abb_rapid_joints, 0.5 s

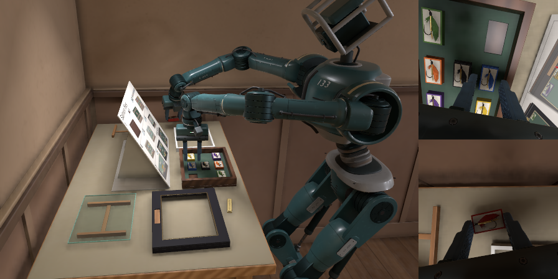R joints 101 46 -124 63 -100 72 99, 581 -495 58, 11 -46 -88, -98 -22 -1, 49. L joints 94 -4 -107 57 -76 79 145, 526 -55 60, 0 1 -100, 100 -6 0, 36. Torso joints 352. Base. Camera 619 1137 648, -12 -91 -40, -99 12 2
T_ROB_R: MoveAbsJ [100.6,45.7,-124.2,63.2,-100.0,71.8,99.0], vmax, fine, tool0;
T_ROB_R: g_MoveTo 48.6;
T_ROB_L: MoveAbsJ [94.5,-4.4,-107.0,56.5,-76.5,78.5,145.1], vmax, fine, tool0;
T_ROB_L: g_MoveTo 35.8;
Set_torso [351.6];
Set_base [0.0,0.0,0.0];

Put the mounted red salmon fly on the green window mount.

T_ROB_R: MoveAbsJ [107.8,46.0,-123.5,85.6,-104.9,75.0,103.2], vmax, fine, tool0;
T_ROB_R: g_MoveTo 38.9;
T_ROB_L: MoveAbsJ [98.2,13.7,-105.5,75.9,-78.6,79.3,114.8], vmax, fine, tool0;
Set_base [0.0,-0.2,0.0];
